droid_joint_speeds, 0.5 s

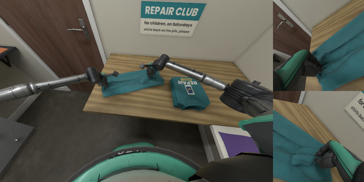R joints 57 43 -66 88 37 -57 46, 594 -188 46, 1 0 -100, 100 6 1, 0, tips 15 40 124, 22 52 126, 4 52 126, -12 47 122, -28 49 109. L joints 77 42 -97 98 36 -62 80, 545 132 40, 0 0 -100, -100 -9 0, 0, tips 14 -38 126, 20 -51 126, 2 -47 125, -12 -47 122, -27 -49 109. Torso joints 289. Base. Head -9 49. Camera 110 -12 534, 58 -10 -81, -15 -99 1

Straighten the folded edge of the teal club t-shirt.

[0.01, -0.02, 0.00, -0.04, 0.01, 0.01, -0.02, 1.00, -0.002, -0.022, 0.010, 0.002, 0.018, 0.007, 0.000, 0.015, 0.003, -0.002, 0.011, 0.002, -0.002, 0.010, 0.002, 0.00, -0.01, 0.01, -0.04, 0.02, 0.02, -0.03, 1.00, -0.003, 0.023, 0.014, 0.002, -0.022, 0.010, 0.000, -0.013, 0.004, -0.002, -0.012, 0.002, -0.004, -0.012, 0.002, 0.000, 0.000, 0.000, 0.000, 0.00, 0.00]
